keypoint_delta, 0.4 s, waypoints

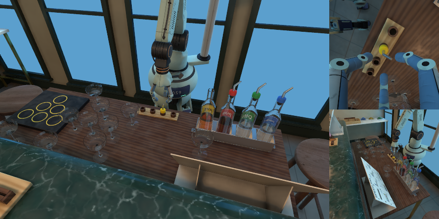R -15 595 799, 0 100 -1, -31 -1 -95, 49, tips 0 -33 147, 28 16 147, -28 16 147. Base. Camera 714, -1 64 76, 100 1 0

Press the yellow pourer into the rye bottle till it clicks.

R500546501494499488502499512t500508498i492495498m509495498 B500500500
